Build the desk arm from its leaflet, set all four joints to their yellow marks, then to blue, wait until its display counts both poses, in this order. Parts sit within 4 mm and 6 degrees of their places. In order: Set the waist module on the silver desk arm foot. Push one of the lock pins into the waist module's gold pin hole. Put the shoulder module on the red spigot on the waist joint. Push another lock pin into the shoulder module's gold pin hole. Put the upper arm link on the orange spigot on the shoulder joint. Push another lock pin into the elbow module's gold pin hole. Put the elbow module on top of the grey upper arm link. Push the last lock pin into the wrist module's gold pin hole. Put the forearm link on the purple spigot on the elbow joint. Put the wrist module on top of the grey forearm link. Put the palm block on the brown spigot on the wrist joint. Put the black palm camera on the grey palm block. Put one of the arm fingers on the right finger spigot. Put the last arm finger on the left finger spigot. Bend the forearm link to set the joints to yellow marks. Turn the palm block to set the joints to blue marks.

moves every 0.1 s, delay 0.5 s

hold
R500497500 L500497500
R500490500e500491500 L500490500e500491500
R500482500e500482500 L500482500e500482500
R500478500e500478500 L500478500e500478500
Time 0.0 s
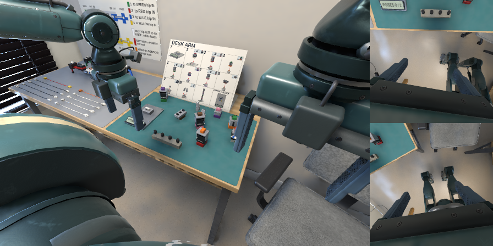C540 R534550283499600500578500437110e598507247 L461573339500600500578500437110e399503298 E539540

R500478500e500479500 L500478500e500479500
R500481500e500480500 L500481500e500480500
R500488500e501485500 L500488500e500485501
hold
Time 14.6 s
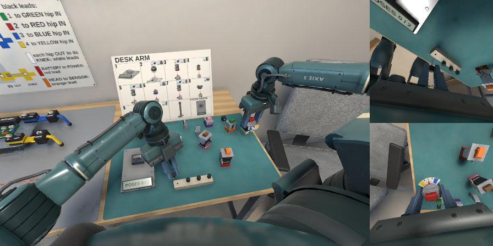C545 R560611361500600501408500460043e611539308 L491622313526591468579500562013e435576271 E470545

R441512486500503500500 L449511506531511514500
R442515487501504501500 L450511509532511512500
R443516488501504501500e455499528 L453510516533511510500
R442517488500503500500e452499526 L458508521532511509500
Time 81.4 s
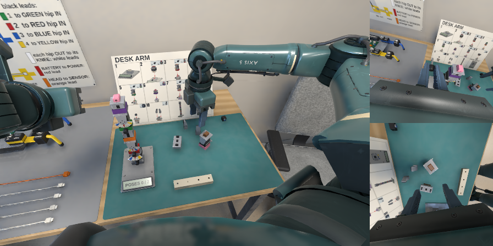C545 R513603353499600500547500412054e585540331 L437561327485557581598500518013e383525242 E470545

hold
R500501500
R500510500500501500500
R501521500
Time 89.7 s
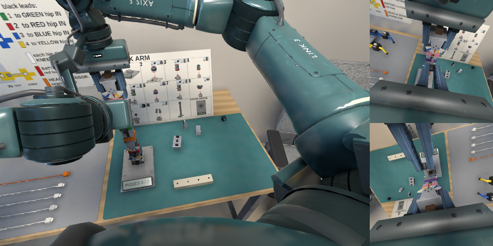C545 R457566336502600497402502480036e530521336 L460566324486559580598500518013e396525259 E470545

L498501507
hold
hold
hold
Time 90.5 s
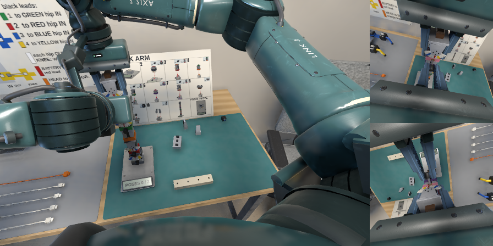C545 R457566336502600497402502480036e530521336 L459567329486558580598500517013e397526260 E470545

L500501501499500500508
Le500498500
hold
L500500499
L502500489
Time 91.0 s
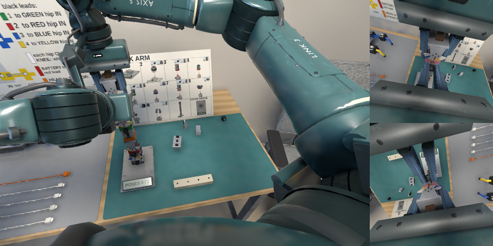C545 R457566336502600497402502480036e530521336 L459567331486558580598500518013e397527260 E470545

L502500481
L495502484
L487504493e489500489
L489504502e492499492
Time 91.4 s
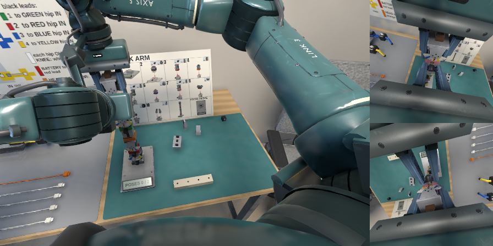C545 R457566336502600497402502480036e530521336 L459567331486559580598500518021e397526260 E470545

L495501508
L498500510500500500500
L499500510
L497500511
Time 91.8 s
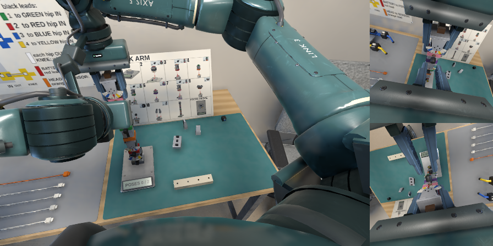C545 R457566336502600497402502480036e530521336 L458567325486559580598500518021e395526259 E470545

L497500513
L497500511
L499500504
L499500496
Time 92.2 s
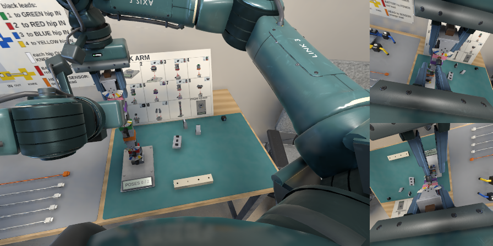C545 R457566336502600497402502480036e530521336 L455568327486559579598500517021e393526257 E470545

L500500489
L501501489
hold
hold
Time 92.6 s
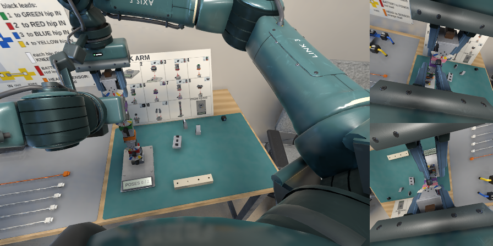C545 R457566337502600497402502480036e530521336 L455568330486559579599500517021e394526257 E470545

hold
hold
R500500500500500500500
hold
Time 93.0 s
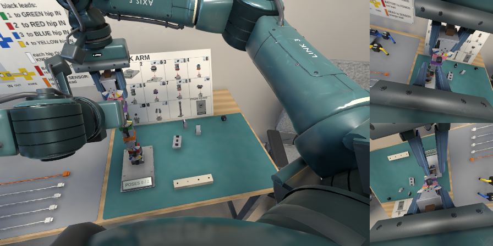C545 R457566336502600497402502480036e530521336 L455568326486559580598500517021e393526257 E470545

hold
hold
R500500500500500500514
hold
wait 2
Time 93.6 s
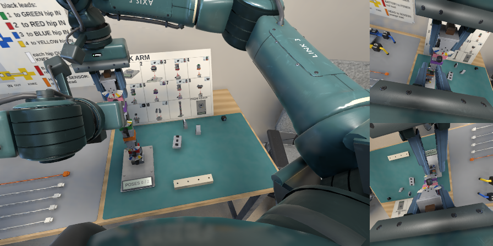C545 R457566336502600497402502480036e530521335 L455568326486559580598500517021e393527257 E470545

hold
R500491500499500500500 L499497497
R500478499 L497492493500500500509
R500466499 L488479495
R501457500e497471490 L477465500
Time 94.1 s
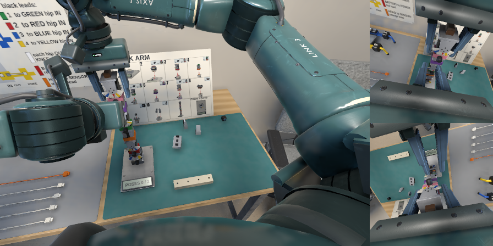C545 R457566336502600497402502480050e530521335 L455568326486559580598500517021e393526257 E470545

R501450500500495500500e498462485 L469458500501499500500
R502445500500489500526e498457480 L465457497
R508446503501487500500e501461480 L471468502
R514451507501486501500e506466481 L480481511
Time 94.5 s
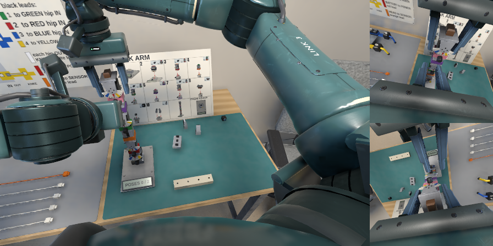C545 R457561336502600496402502480050e530519335 L455566325486559580598500517022e392526255 E470545

R522475512500486501500e518478490 L490492512
R529502515500486500500e529495503
R532528516500485500500
R530545516501484500500
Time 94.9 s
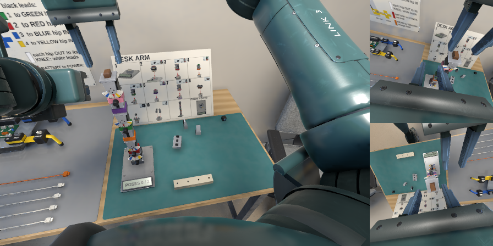C545 R458540336503600496404502472050e529504329 L442549324485558580598500518030e385519243 E470545

R527554515501483500500
R524557513500482500500
R522558512500482500500
R520559511500482500500
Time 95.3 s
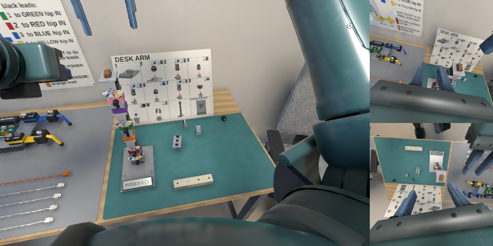C545 R467529341503600498412501452076e536494325 L437544327485558580598500518030e384518240 E470545

R518560509500482501500
R516559508500483501500
R515559508501483500500
R514561508501482500500
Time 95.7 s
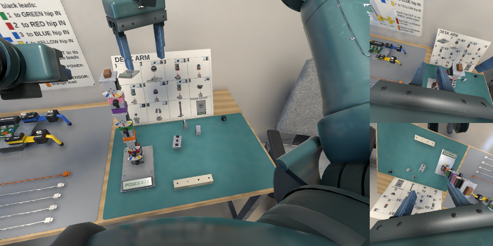C545 R479551347502600499428501431076e551505332 L437544327485558580598500518030e384518240 E470545

R512561507500482500500
R511562506500482500500
R508561505500482501500
R506559503500483501500e496523502 L500500500501500500500
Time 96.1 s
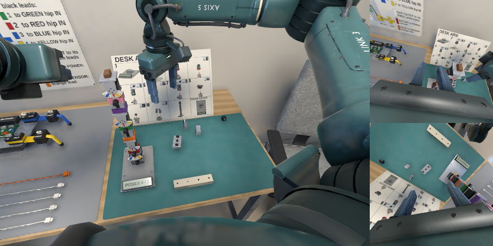C545 R487577351501600499449500414076e560519336 L437544327485558580598500518030e384518240 E470545

R504551502500486501500
R502539501501490500500
R500522500501495500500
R499507500
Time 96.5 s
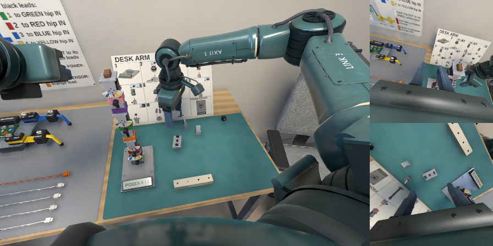C545 R492604354501600500474500403076e563531338 L437544327485558580598500518030e384518240 E470545

hold
hold
R499508501
R498516501500501500500
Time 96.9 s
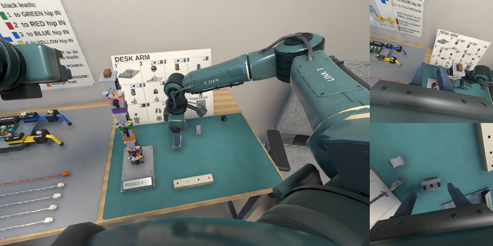C545 R494626355500600500496500400076e561540339 L437544327485557581598500518030e384518240 E470545

R498520500
R499518500
R500512500
hold
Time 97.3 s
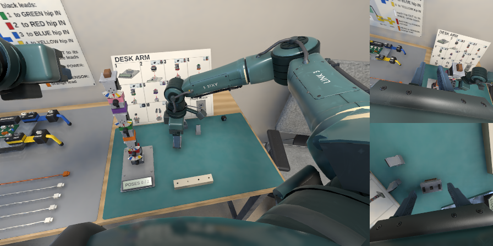C545 R494628355500600500497500400076e561541339 L437544327485557581598500518030e384518240 E470545

hold
R500499500500500500460
R500500500500500500460
R500500500500500500460
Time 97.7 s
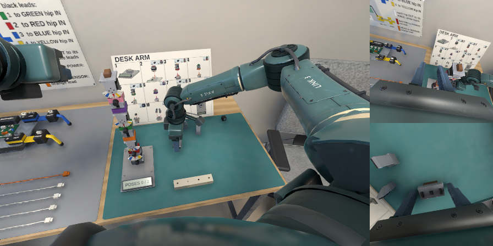C545 R493636355500600500496500400076e558545339 L437544327485557581598500518030e384518240 E470545

R500500500500500500460
R500500500500500500460
R500500500500500500490
R500500500500500500490
R500500500500500500490
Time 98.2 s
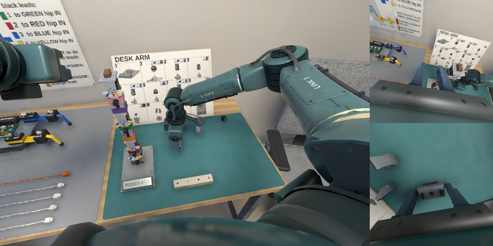C545 R493637355500600500496500400066e558546339 L437544327485557581598500518030e384518240 E470545

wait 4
R500486500
R500470500
R499456499
R497447498
R496441498e505472499
R494440496499500500500e503470498
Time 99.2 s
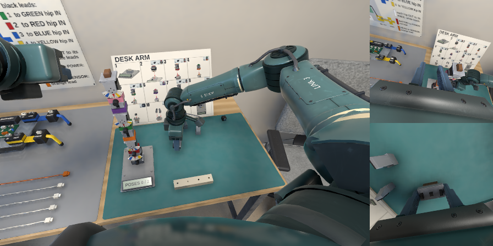C545 R493637355500600500496500400057e558546339 L437544327485557581598500518030e384518240 E470545

R491441495499498500500
R488441493499494500500
R485443492500484500500
R482446491500475500500
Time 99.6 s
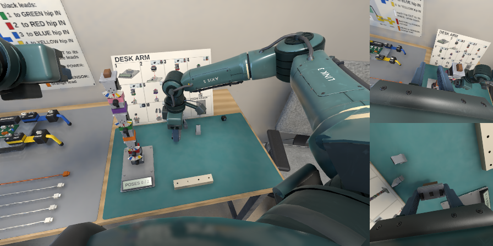C545 R493619355500600500496500400057e562538338 L437544327485557581598500518030e384518240 E470545

R480448489500471499500
R479448489500469499500
R479449489500469500500e478478496
R479449488500470500500e478477494
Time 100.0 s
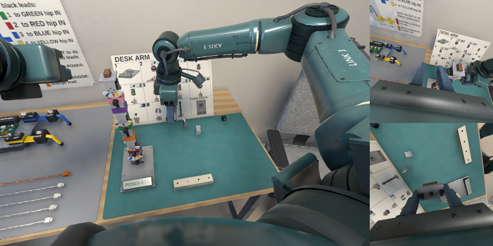C545 R489593353499600500500500400057e562526337 L437544327485557581598500518030e384518240 E470545

R479448488500470500500e476478493 L500500500
R479449488500470500500e474480492
R479449489500470500500e473478489
R479449489500470500500e472470483
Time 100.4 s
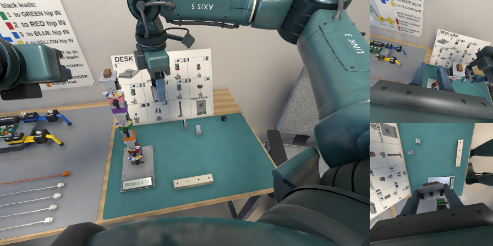C545 R481569348500600500541500409057e555517337 L437544327485557581598500518030e384518240 E470545

R479452488501471500500e473466477
R479458488501473500500e474470476
R481476490501478500500e479481482
R484499493500482501500e487495493
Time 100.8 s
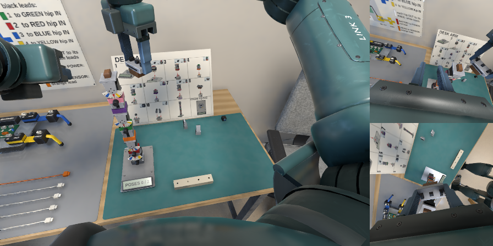C545 R472547343500600500578500437057e545508334 L437544327485557581598500518030e384518240 E470545

R489524496500480500500
R494540498500477500500
R497541500500481500500
R499532500500488500500
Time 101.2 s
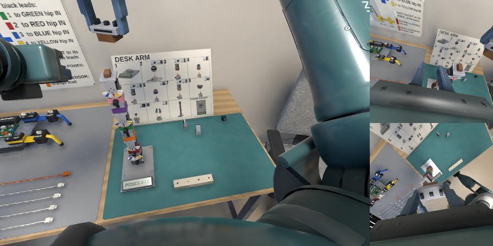C545 R463526338500600500597500476057e533495325 L437544327485557581598500518030e384518240 E470545

R500518500
R500506500500499500500
hold
hold
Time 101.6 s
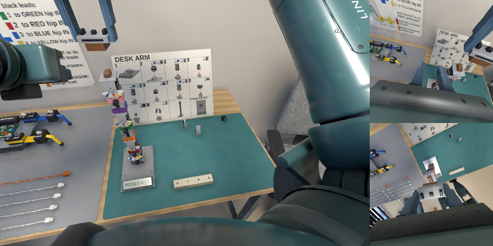C545 R458534336500600500600500508057e530497325 L437544327485557581598500518030e384518240 E470545

R500499502499499499500
R499499503498498499500
R498502503498498499500
R499505502
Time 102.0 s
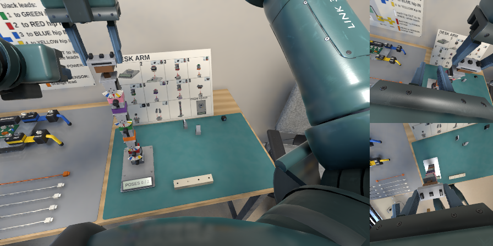C545 R457543336500600500598500518057e531501328 L437544327485557581598500518030e384518240 E470545

R500506501
R500506500
R500506500
R500506500
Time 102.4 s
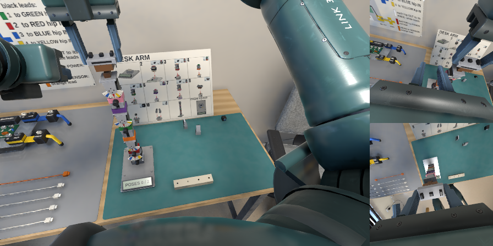C545 R457543337501600498598500520057e530502328 L437544327485557581598500518030e384518240 E470545

hold
hold
R500503500
R500499500
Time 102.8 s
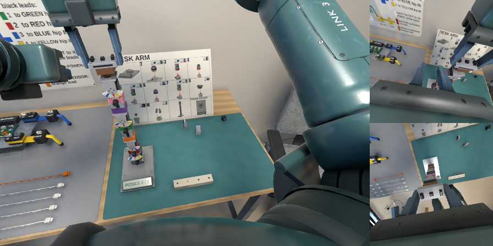C545 R457545337501600497598500521057e529503329 L437544327485557581598500518030e384518240 E470545

R500496501
R500494500
hold
hold
hold
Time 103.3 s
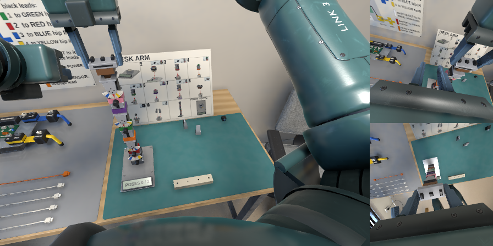C545 R457545337501600498598500521057e530503329 L437544327485557581598500518030e384518240 E470545

R500501501
R499502501
R499504501500500499500
R500506500
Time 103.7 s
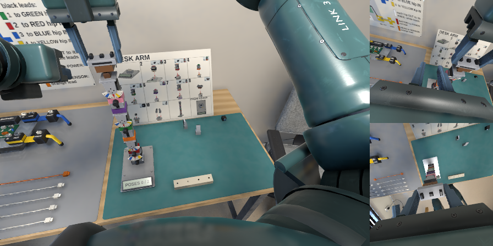C545 R457543337501600497598499521057e529502328 L437544327485557581598500518030e384518240 E470545

R501507500
R501507501
R500508501
hold
hold
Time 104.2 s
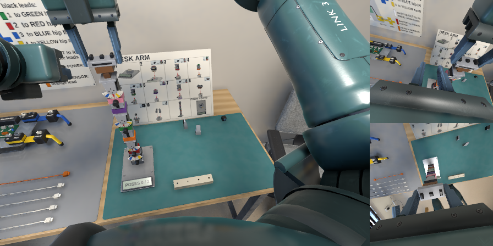C545 R457544337502600497598499521057e529503328 L437544327485557581598500518030e384518240 E470545

R500503502
R500498501e500495497
R500497499
R500498497
R500502497
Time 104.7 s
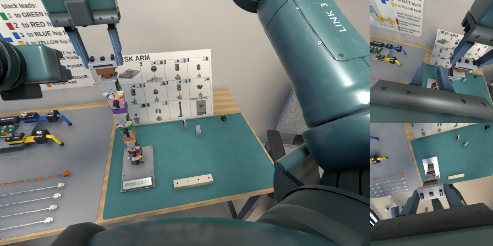C545 R457545337502600497598499521057e529503329 L437544327485557581598500518030e384518241 E470545

R500505499
R500506500
R500505500
R500503500
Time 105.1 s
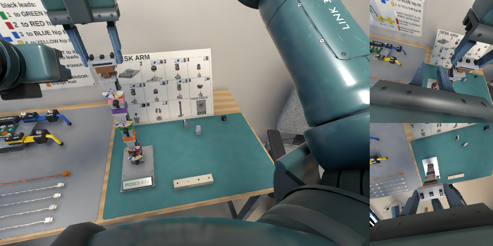C545 R457544337502600497598498521057e529502328 L437544327485557581598500518030e384518240 E470545

hold
hold
R500504500
R500508500
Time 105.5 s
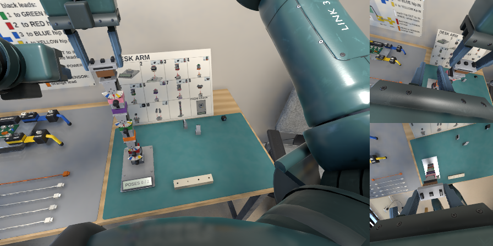C545 R457546336502600497598499521057e529502328 L437544327485557581598500518030e384518240 E470545

R500510501
R500513501
R500513501
R500511501
R500505501
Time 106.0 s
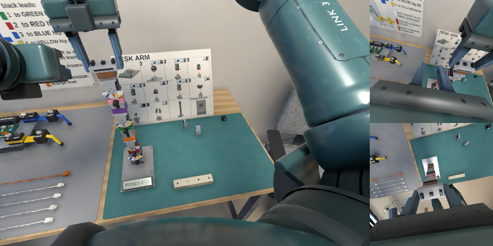C545 R457547336502600497598499521057e530503329 L437544327485557581598500518030e384518240 E470545

R499499501
R499497500
hold
hold
